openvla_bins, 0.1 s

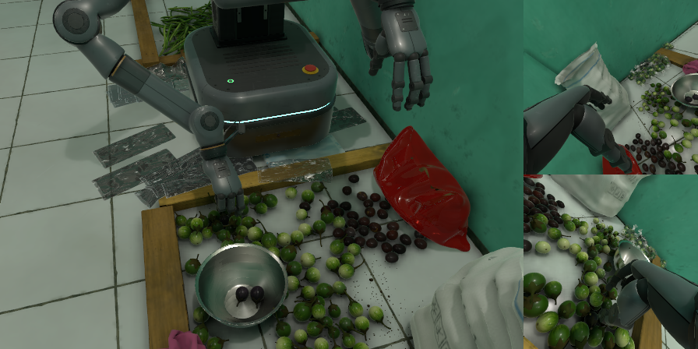R -80 79 1049, -6 72 69, 43 64 -63, 21, tips 17 20 123, 26 72 125, 6 43 74, -13 41 66. L 240 -169 794, -1 71 70, -28 -68 68, 96, tips 17 13 122, 29 -106 123, 6 -107 125, -18 -107 121. Camera 883, 1 -71 -70

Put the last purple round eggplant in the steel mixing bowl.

127 126 129 128 137 139 56 128 128 128 128 128 128 128 128 128 128 128 128 128 128 128 128 128 128 255 128 128 128 128 128 128 128 128 128 128 128 128
